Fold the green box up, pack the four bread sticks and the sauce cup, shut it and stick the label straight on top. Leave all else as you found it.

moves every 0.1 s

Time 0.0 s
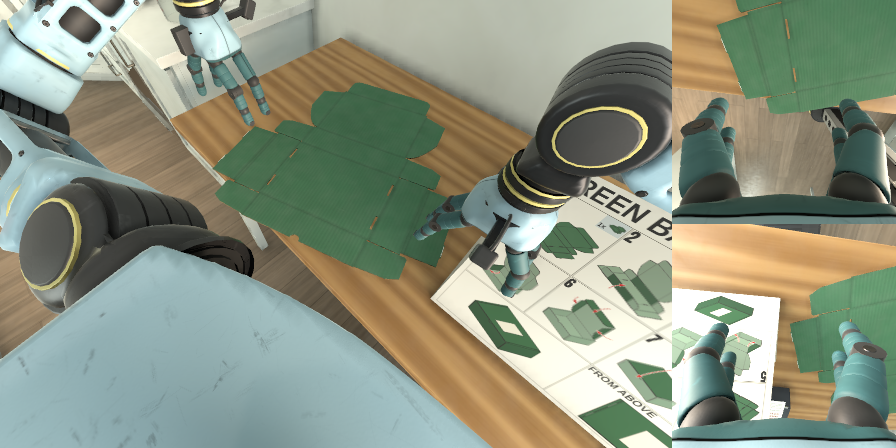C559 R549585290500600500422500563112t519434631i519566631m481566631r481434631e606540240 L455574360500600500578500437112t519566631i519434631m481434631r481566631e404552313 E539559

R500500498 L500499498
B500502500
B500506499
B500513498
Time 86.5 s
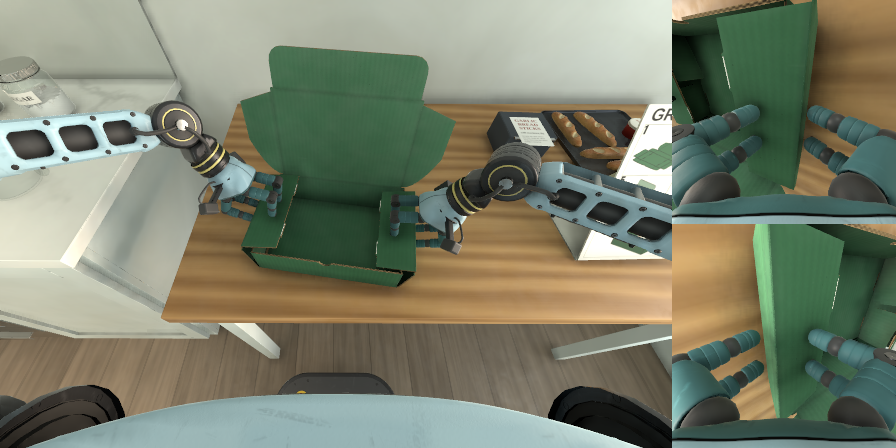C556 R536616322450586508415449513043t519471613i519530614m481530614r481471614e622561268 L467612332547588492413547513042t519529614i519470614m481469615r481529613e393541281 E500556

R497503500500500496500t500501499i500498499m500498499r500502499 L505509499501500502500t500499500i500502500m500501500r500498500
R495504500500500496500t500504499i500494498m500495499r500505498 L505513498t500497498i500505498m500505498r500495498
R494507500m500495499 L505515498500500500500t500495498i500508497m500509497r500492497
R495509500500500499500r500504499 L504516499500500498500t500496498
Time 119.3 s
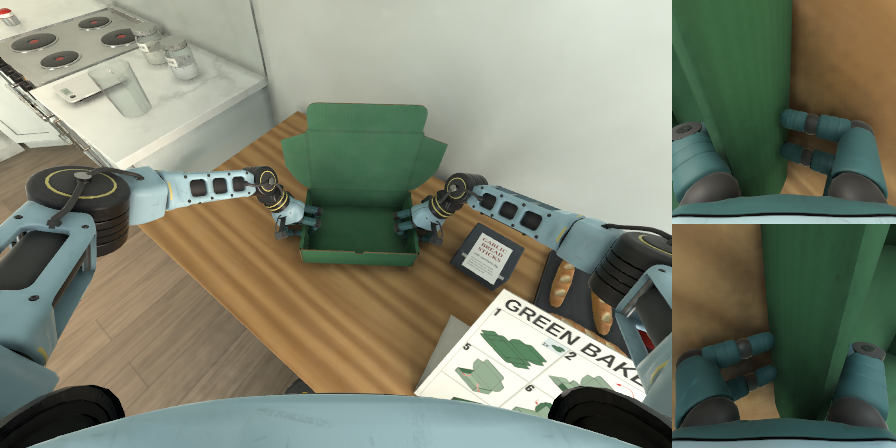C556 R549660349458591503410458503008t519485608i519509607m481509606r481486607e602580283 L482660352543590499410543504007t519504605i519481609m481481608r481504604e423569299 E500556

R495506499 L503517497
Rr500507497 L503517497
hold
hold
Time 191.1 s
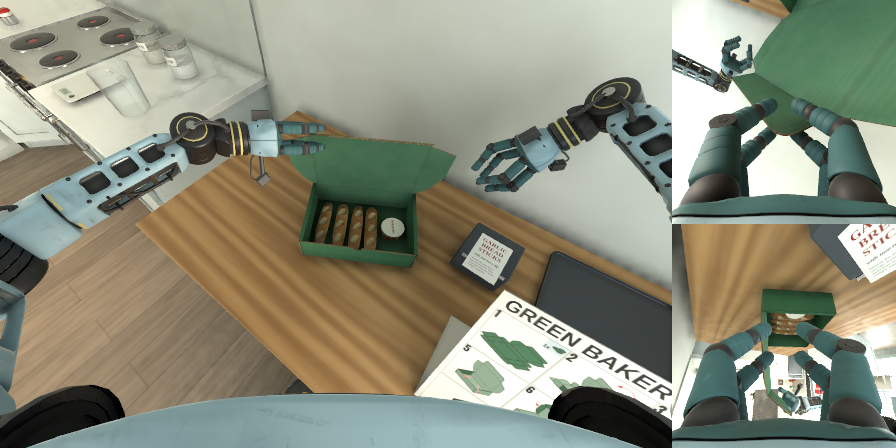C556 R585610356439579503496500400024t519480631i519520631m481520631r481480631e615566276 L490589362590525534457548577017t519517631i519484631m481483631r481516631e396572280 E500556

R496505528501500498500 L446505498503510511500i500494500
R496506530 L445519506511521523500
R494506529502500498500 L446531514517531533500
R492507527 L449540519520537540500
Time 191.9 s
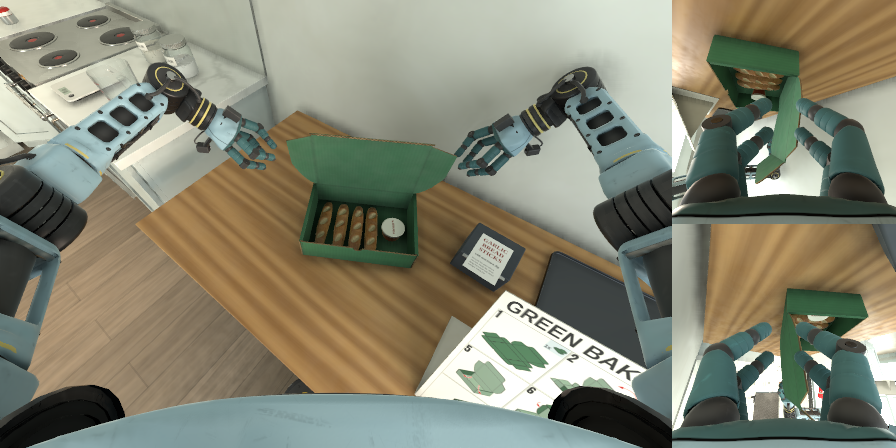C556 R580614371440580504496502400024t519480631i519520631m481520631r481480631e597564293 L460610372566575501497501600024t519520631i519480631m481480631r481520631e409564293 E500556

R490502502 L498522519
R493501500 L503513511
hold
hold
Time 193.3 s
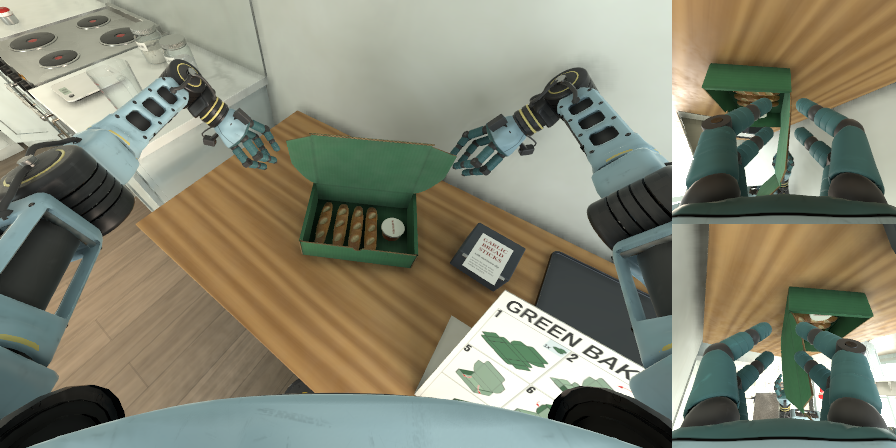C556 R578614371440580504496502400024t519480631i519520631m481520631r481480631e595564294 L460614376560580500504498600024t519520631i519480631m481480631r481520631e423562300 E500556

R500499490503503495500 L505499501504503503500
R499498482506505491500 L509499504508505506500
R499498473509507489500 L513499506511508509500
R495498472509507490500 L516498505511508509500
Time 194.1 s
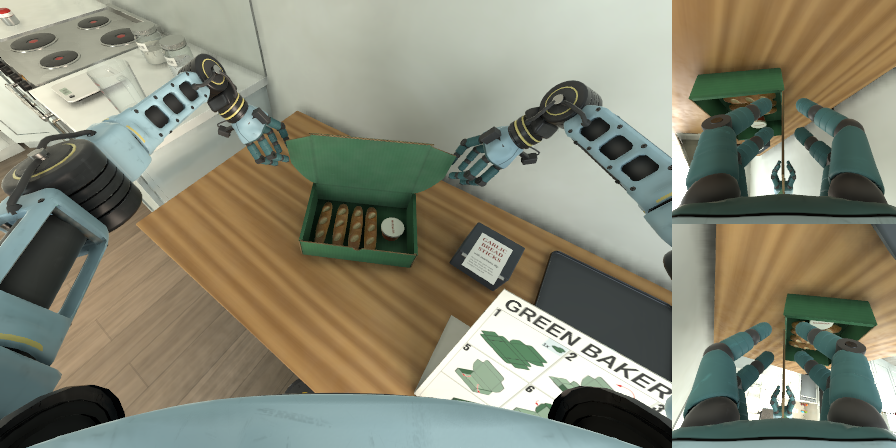C556 R574614364452586518488514402024t519480631i519520631m481520631r481480631e613567278 L468614379552586505514486598024t519520631i519480631m481480631r481520631e426561301 E500556

R465499503 L532500493
R472499501499504502500t500501500i500498500m500498500r500501500e493500508 L527499493499497499500t500499499i500503499m500503499r500498499
R481499499497513506500t500504499i500493498m500493498r500506498 L518499494495488495500t500491497i500515495m500515495r500486496
R489500498495522511500t500501500i500499500m500499500r500501500 L510499495492479491500t500498500i500504499m500503499r500498500
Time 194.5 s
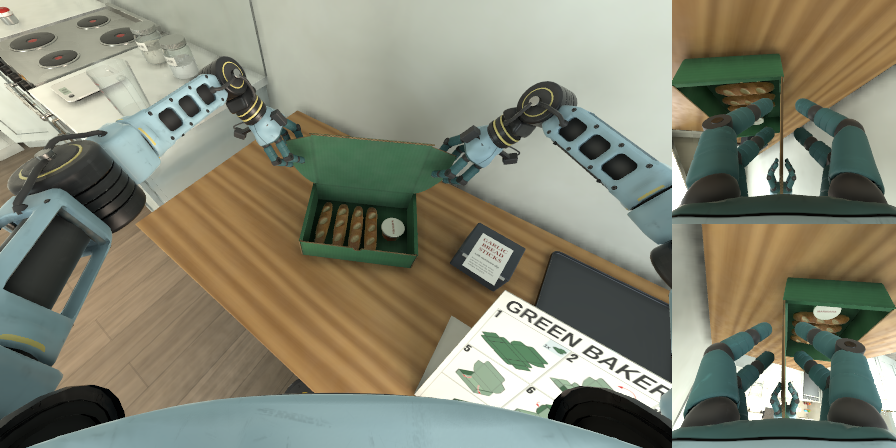C556 R564614365452585519484513402021t519481631i519518631m481518631r481481631e611567280 L478615378552585505510488599018t519518630i519483630m481484630r481517630e427561301 E500556

R494500498493529514500t500504499i500494498m500495498r500505498 L504500496489473488500t500490497i500516494m500516494r500484495
R496500496493533515500t500499500i500500501m500500501r500499500 L501500495489469488500t500501501i500499501m500499501r500500501
R496500492494536512500t500503499i500495499m500495499r500504499 L500501491490465490500t500502501i500495502m500495502r500504502
R495500487494539509500t500504499i500494498m500494498r500506499 L500501487492461493500t500504502m500492503e460496484
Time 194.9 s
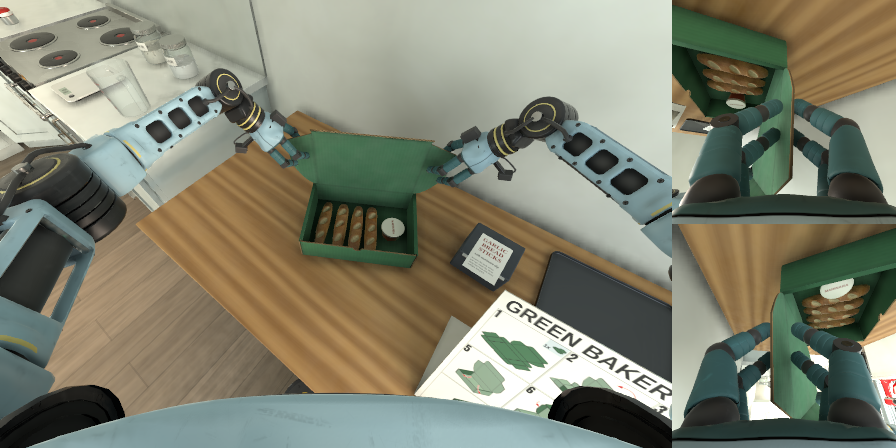C556 R563615365448580530451501413017t519482630i519515630m481515630r481484630e615568274 L479615377558580514478499597010t519515630i519489629m481487629r481511629e418564298 E500556

R493501484494542507500m500494498 L502501483492458495500t500502502m500493503e461491482
R491501484495543507500i500497499m500496499r500503500 L504501481493457495500t500501501i500497501
R489501485495543507500i500498499m500494498r500502499 L506501481493457494500
R487501487496542508500t500505499 L508502482493458494500
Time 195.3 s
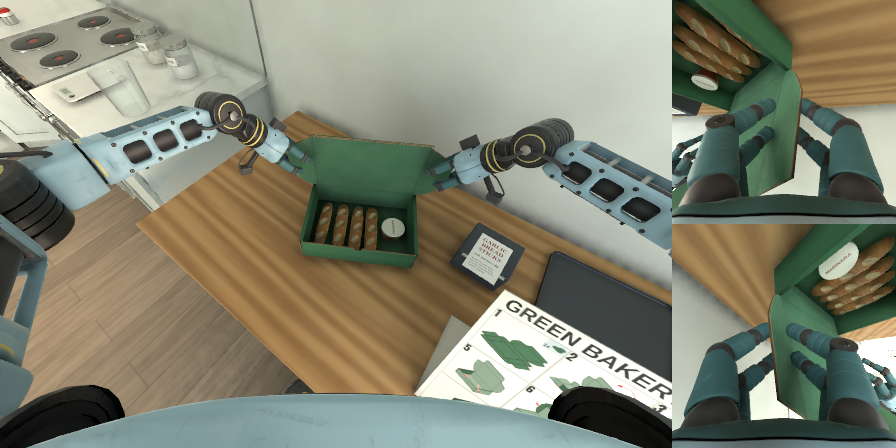C556 R561615361461579547418493443011t519482631i519510629m481515630r481489629e620566268 L480615373551579534437507577020t519520632i519484631m481480632r481516631e407561293 E500556

R486500489496540508500i500499500 L510502484493460493500t500496499m500501499
R486500492497538508500m500495498 L511501486494462493500t500495499
R486500493497536507500 L512501488496465494500t500494499m500502499
R484500493499531506500t500503499i500502501m500498500r500498501 L514500488497470495500m500502499
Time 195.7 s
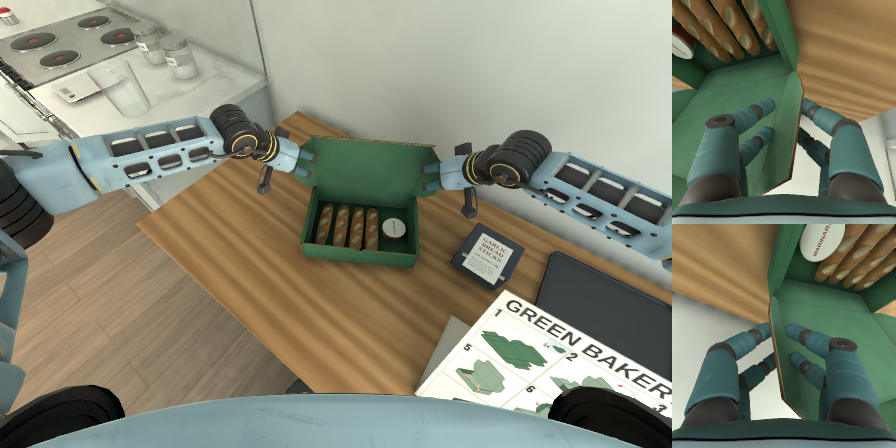C556 R558616358477579557403485481010t518483631i519509629m481513629r481490628e620568268 L482616369538579548412516544020t518520632i519483631m481481632r481517631e405558292 E500556

R479499491500522503500t500502499i500503501m500500501r500496501 L518499485499479498500t500494498m500502499
R476499490500513501500t500501500i500504502m500501501r500496502 L520499483500487499500t500494498m500502500
R479499491t500501500i500507502m500505501r500494502e490505513 L518499486
R484500494r500496502 L514499490
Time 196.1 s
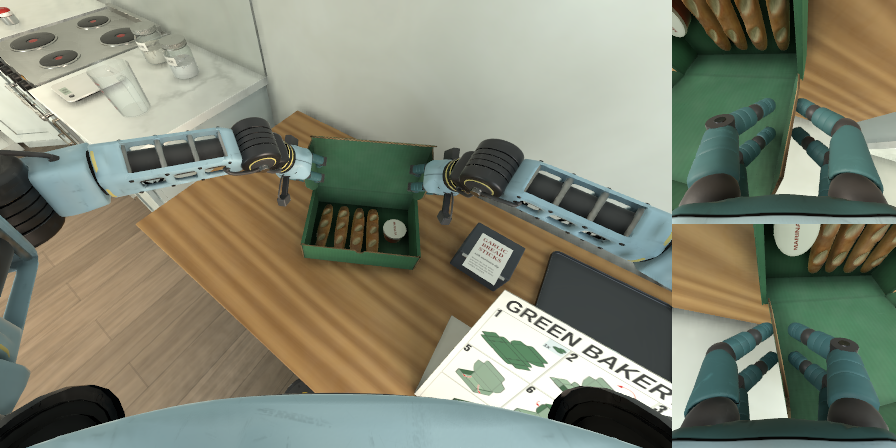C556 R552616355486579560402483500015t518482631i519513630m481513630r481484630e616571271 L487616365530579554405518527018t519518631i519483631m481483631r481517631e408559293 E500556

R488500496t500502500i500504501m500504501r500498501 L510498494t500495498
R491500498r500500501 L507498497
hold
R498501497r500503500 L501499498
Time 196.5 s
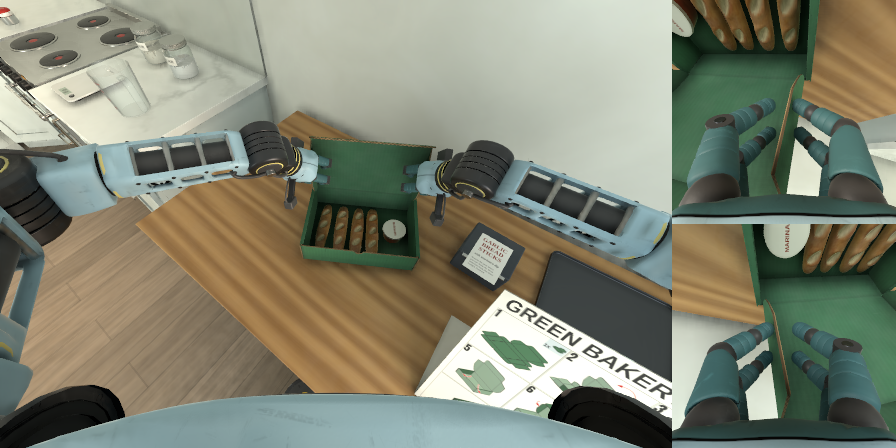C556 R549615355487578561402483501018t518482631i519516631m481517631r481479632e615571273 L490616363530579554405518526016t519516630i519483631m481483631r481519632e409559294 E500556

R504501493t500502499r500505499 L495499495r500497499
R511501493499497500500t500500499i500503500m500502500r500503499 L488499497499503500500t500500499i500497500m500498500r500499499
R519500499499491500500 L480498505499509501500t500501500r500499499
R525499503500483497500t500497500i500504500m500504500r500499499 L476498511501517503500t500503500i500496500m500496500r500502500
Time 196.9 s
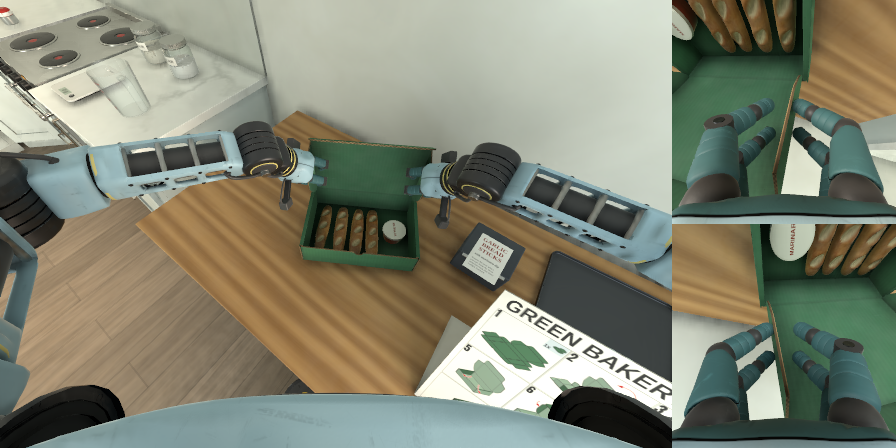C556 R551616354485579560402483498020t518482631i519518631m481518631r481482632e617570270 L487616363532579553406518529019t519517630i519482631m481482631r481518631e406559293 E500556

R524498503502473490500 L477498510505527509500t500503500e488491493
R521499500505465484500t500497500r500498500 L480499506510535514500t500503500e491489495
R517499496506460479500 L482499502512540518500t500503501
R517500490506462480500t500501500i500499500m500499500r500501500 L481500496512538517500t500500501i500501500m500501500
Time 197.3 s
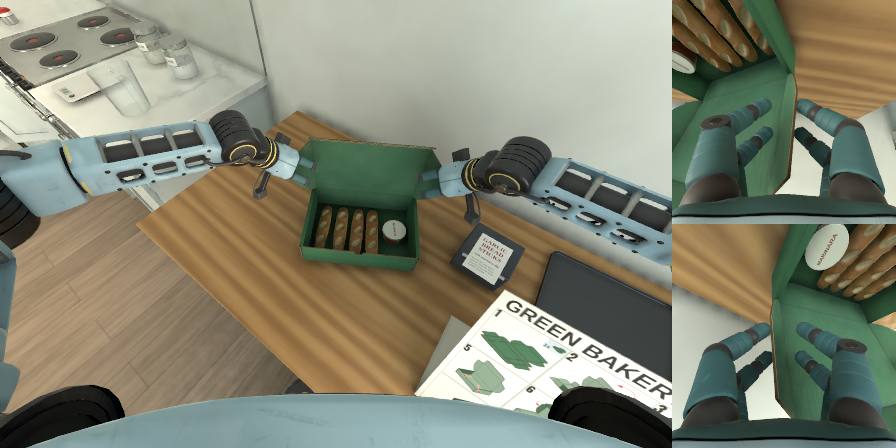C556 R558616354477580556406497465026t518479631i519521631m481521631r481480631e621565266 L481616366538580547420504559025t519520630i519479631m481479631r481520631e403556290 E500556

R519501481504474485500r500501500 L476502487508526513500
R522502473503486492500t500502500 L471502480505515507500i500502499m500503499r500497499
R524502469501494497500t500503499i500494498m500494498r500506498 L467502477502506502500t500491497i500514495m500515495r500485495
R526500473501496502500t500502500i500498500m500498500r500502500 L466500482500504498500t500497499i500504499m500505499r500496499
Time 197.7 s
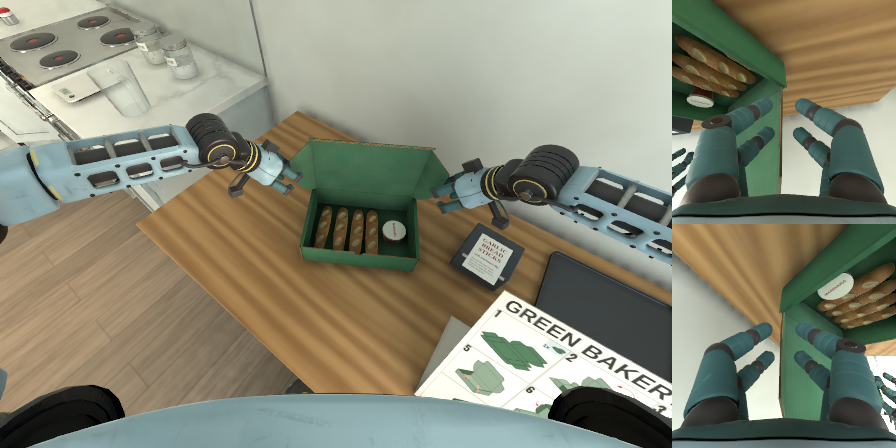C556 R565617347474580553417510445022t518481631i519519631m481519631r481482631e625561258 L473617361540580544435491576019t519518631i519483630m481483630r481516630e396555285 E500556

R529495486500494508500t500502500i500497499m500497499r500504499 L467496496498505492500t500489496i500515495m500515494r500486495
R529491502500494511500i500500501m500500501r500500501 L472491510497506489500t500502501i500496502m500495502r500505502
R521488516500496510500t500501499i500497499m500497499r500503499 L484489521t500503502
R511489521t500501501i500500501m500500501r500499501 L495489522499503494500
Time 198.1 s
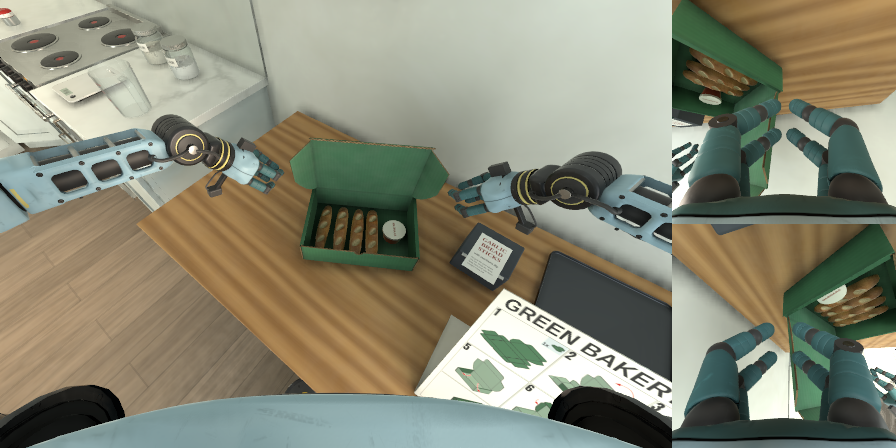C556 R573615346464578552419502441018t518483631i519517631m481517631r481484631e628557252 L464615362549578539439498579011t519514630i519487629m481488629r481513629e392556281 E500556

R504492515t500502500i500497499m500497499r500503499 L501493515i500496502
Rt500505499i500494498m500494498r500507498
Rt500499500i500501500m500501500r500499500
Rt500498500
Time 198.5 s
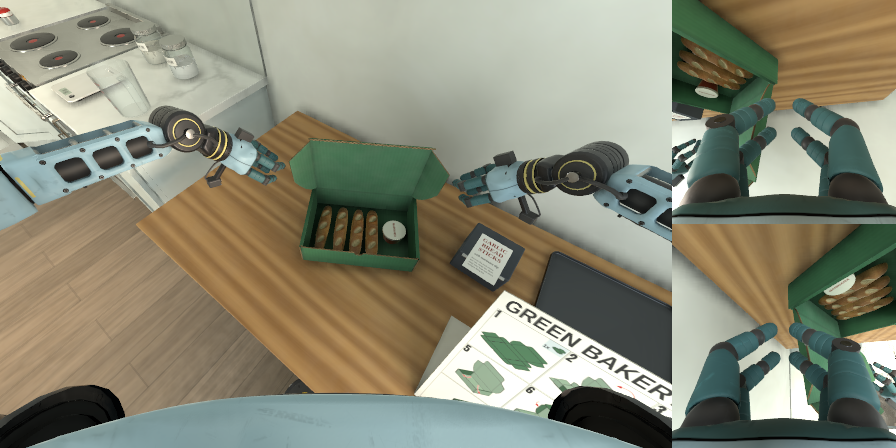C556 R574613350462577551420500440011t518486630i519513629m481513629r481488630e627558253 L464613366552576538440500580017t519517631i519483631m481484631r481516631e393557282 E500556

hold
Ri500502501m500502501r500497501
hold
hold
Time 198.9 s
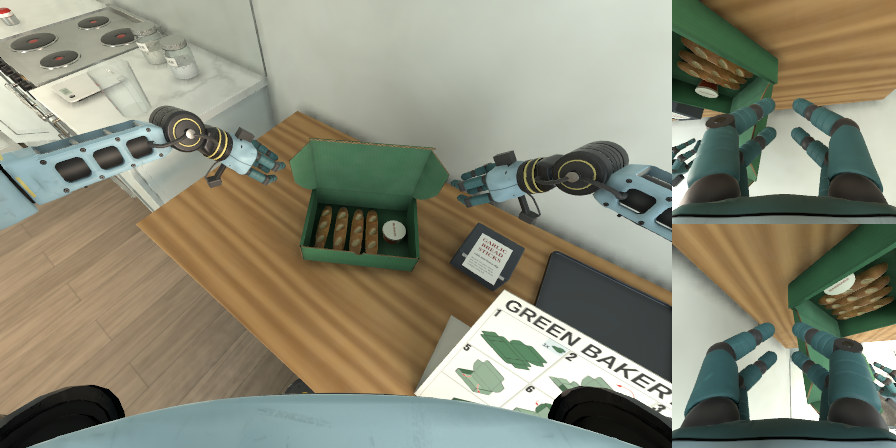C556 R574613350462577551420500440017t518483631i519517631m481517631r481484631e628558253 L464613366552576539440500580017t519517631i519483631m481484631r481516631e393557282 E500556

R500500500 L499499500
R500500501
L499499501
hold
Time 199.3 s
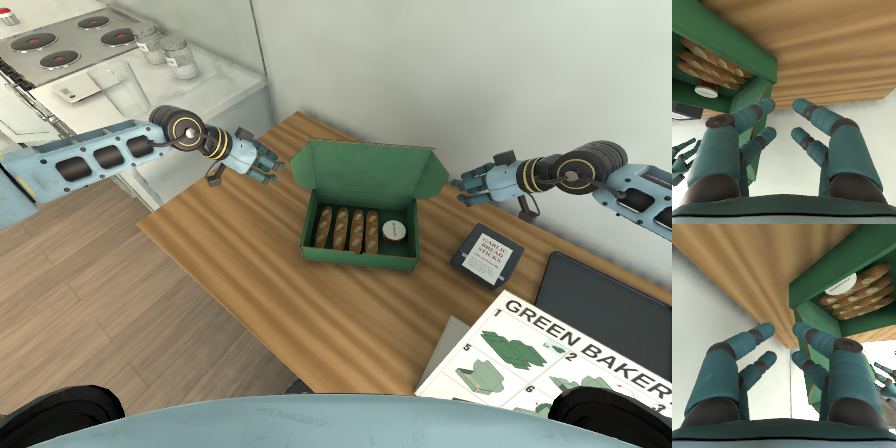C556 R574613351462577551420500440018t518483631i519517631m481517631r481484631e627558254 L464613366552576539440500580017t519517631i519483631m481484631r481516631e393557282 E500556

hold
hold
hold
R495498503500498500500 L506499496500498500500
R491497507501497500500 L513498494500497501500
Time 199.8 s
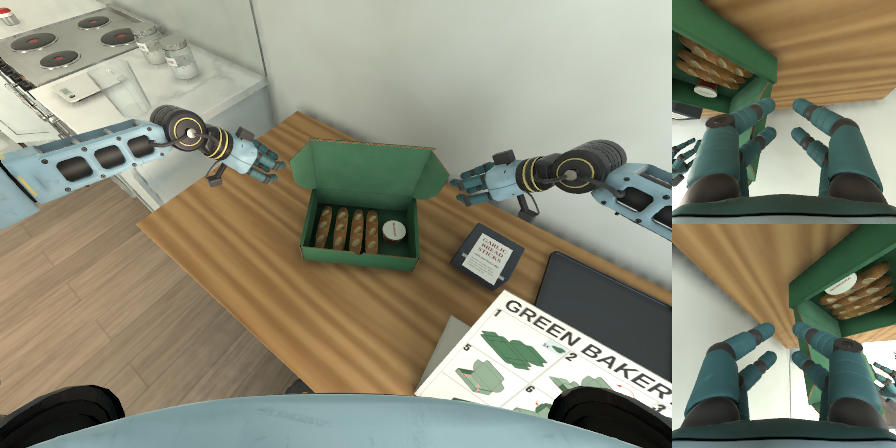C556 R574613351461577551420500440018t518483631i519517631m481517631r481484631e627559254 L465613366551576539439500579017t519517631i519483631m481484631r481516631e394557283 E500556

R485497508501497500500 L518498494
R483498506 L520498495
R481499503500499500500 L520499496
R480499502501498500500t500497500i500503500m500503500r500497500 L521499496501501500500t500503500i500497500m500496500r500503500
